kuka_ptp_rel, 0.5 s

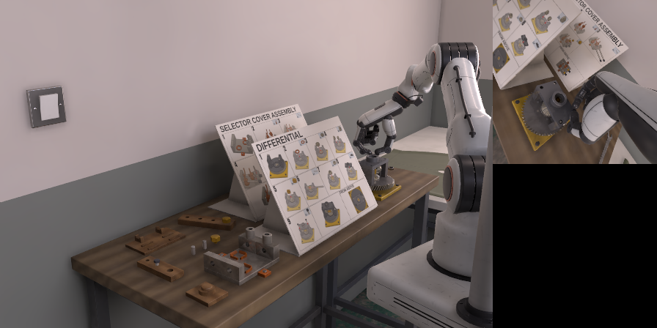R joints 44 47 61 13 88 -125, 637 -374 964, 0 1 -100, 73 69 0, 0, tips 23 52 155, 28 79 157, 9 63 99, -14 59 89, -31 57 80. Torso joints 516. Base. Camera -458 970 1457, 77 -57 -29, -60 -80 -2

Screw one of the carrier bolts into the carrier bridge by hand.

GRIP(6.0)
SET_thumb({thumb_x -4.2, thumb_y -11.0, thumb_z 2.2})
SET_index({index_x 0.4, index_y 9.7, index_z 2.0})
